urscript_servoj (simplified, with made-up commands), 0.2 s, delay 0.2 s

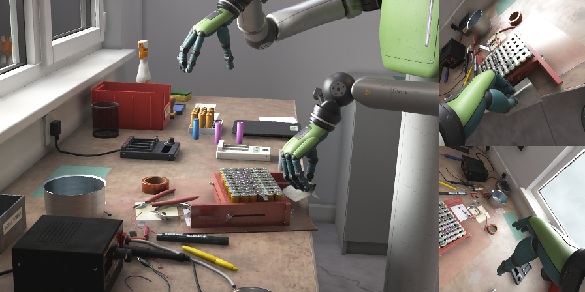R joints 65 23 -48 90 35 -93 44, 653 -113 286, 0 0 -100, 100 0 0, 96, tips 15 -12 123, 21 106 124, 4 106 125, -13 107 122, -28 104 102. L joints 49 37 -61 92 48 -69 25, 567 163 63, -19 9 -98, -90 37 21, 0, tips 15 -39 124, 20 -52 125, 4 -51 125, -13 -48 122, -28 -49 110. Camera 1429 1231 529, -50 -82 -27, -86 51 3
right: servoj([1.1288, 0.4027, -0.8453, 1.5749, 0.6169, -1.6226, 0.7627])
right: rq_move(0)
right: set_thumb([0.015, -0.012, 0.123])
right: set_index([0.021, 0.106, 0.124])
right: set_middle([0.004, 0.106, 0.125])
right: set_ring([-0.013, 0.107, 0.122])
right: set_little([-0.028, 0.104, 0.102])
left: servoj([0.8495, 0.6520, -1.0696, 1.6056, 0.8293, -1.2031, 0.4397])
left: rq_move(255)
left: set_thumb([0.015, -0.039, 0.124])
left: set_index([0.020, -0.052, 0.125])
left: set_middle([0.004, -0.051, 0.125])
left: set_ring([-0.013, -0.048, 0.122])
left: set_little([-0.028, -0.049, 0.110])

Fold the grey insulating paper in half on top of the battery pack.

left: servoj([0.8925, 0.6081, -1.0567, 1.5456, 0.8438, -1.2061, 0.4130])
left: set_thumb([0.016, -0.045, 0.122])
left: set_index([0.020, -0.047, 0.123])
left: set_middle([0.004, -0.050, 0.124])
left: set_ring([-0.012, -0.048, 0.122])
